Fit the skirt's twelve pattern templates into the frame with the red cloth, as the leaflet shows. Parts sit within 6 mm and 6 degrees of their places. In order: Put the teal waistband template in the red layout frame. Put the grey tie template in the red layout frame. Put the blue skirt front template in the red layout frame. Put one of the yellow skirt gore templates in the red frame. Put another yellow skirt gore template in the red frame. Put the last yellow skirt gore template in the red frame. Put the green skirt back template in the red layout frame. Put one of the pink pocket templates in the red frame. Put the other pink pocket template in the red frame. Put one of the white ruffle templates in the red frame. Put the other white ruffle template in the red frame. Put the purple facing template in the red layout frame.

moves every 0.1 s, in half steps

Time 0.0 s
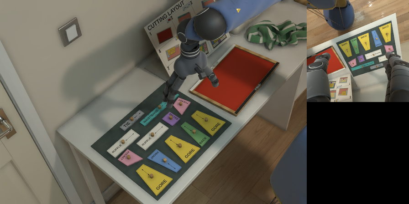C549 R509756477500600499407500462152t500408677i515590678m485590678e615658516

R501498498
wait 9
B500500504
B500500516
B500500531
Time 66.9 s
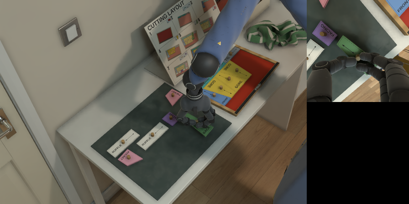C549 R515815488504600502600497494002t500485659i515513661m485506658e583684556

R563486590500498500500t500506497i500493497m500499500e588496567
R571496601e597502571
R574498605e604504571
R574498605e606508565
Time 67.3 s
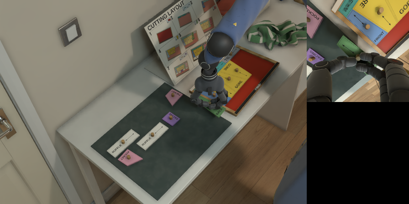C549 R530814511503600501600497495001t500486659i515514661m485505658e604683572

R574498605e606510559
R574498605e610512554
R574498605501498498500e612514548
R574498605e614518543
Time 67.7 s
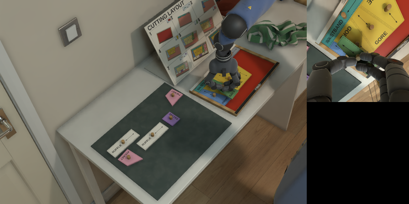C549 R546814534503600501600497496001t500486659i515514661m485505658e628686584

R575498607e614522538
R574496605e611524533
R570498599e603526526
R564498592503498499500e593526520
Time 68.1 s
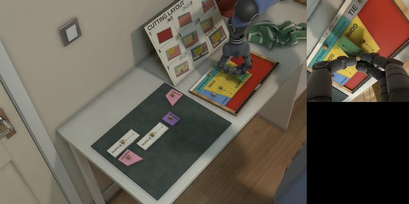C549 R561814557503600500600497496001t500486659i515514661m485505658e654691591

R558500584e582526516
R547502569e564524511
R537506555e548524509
R526508540e531518507
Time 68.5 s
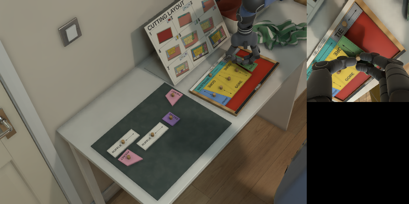C549 R571816572503600501600497497001t500486659i515514661m485505658e669696594

R518508526
R510506512
R505504504
hold
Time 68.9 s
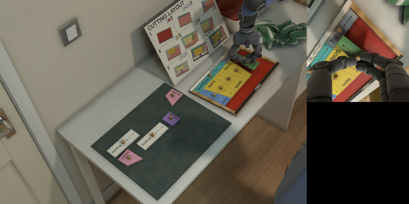C549 R573818575504600501600497497001t500486659i515514661m485505658e672698595

hold
hold
R498510499499504502500
R500522500499508504500
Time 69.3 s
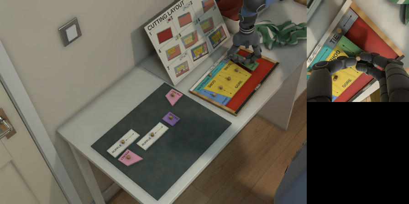C549 R573819575503600501600497495001t500486659i515514661m485505658e672699595

R501524498
R501518498
R499510497
R497504497
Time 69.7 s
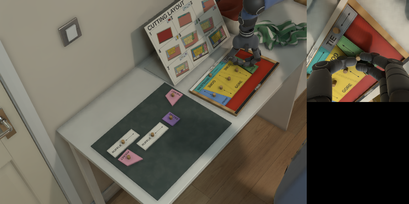C549 R573823575502600501600498493001t500486659i515514661m485505658e672702597

R497502497
R497502497
hold
R499500497
